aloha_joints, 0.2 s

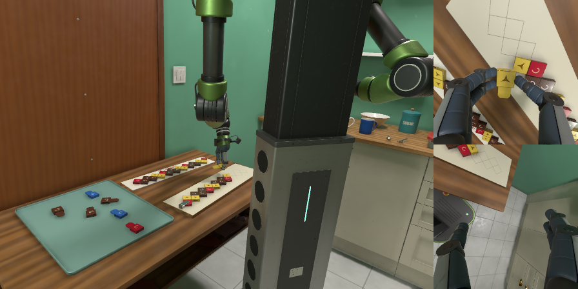R joints -8 -56 141 19 -85 30, 202 -179 244, 56 0 -83, 72 -49 48, 126, tips 0 -75 146, 12 74 147, -12 74 147. L joints -24 0 81 14 -110 21, 378 64 72, 13 -5 -99, -99 5 -13, 28, tips 0 23 145, 12 -22 146, -12 -22 146. Torso joints 828. Base. Camera -775 474 570, 90 -30 -31, -30 -95 5
[-0.412, 0.000, 1.408, 0.242, -1.923, 0.368, 0.22, 0.000, 0.023, 0.145, 0.012, -0.022, 0.146, -0.012, -0.022, 0.146, -0.139, -0.976, 2.468, 0.328, -1.488, 0.528, 1.00, 0.000, -0.075, 0.146, 0.012, 0.074, 0.147, -0.012, 0.074, 0.147, 0.828, 0.000, 0.000, 0.000]

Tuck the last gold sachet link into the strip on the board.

[-0.596, 0.120, 1.213, 0.319, -1.918, 0.488, 0.11, 0.000, 0.017, 0.144, 0.012, -0.018, 0.145, -0.012, -0.018, 0.145, -0.137, -0.976, 2.468, 0.329, -1.488, 0.525, 1.00, 0.000, -0.075, 0.146, 0.012, 0.074, 0.147, -0.012, 0.074, 0.147, 0.828, 0.000, 0.000, 0.000]
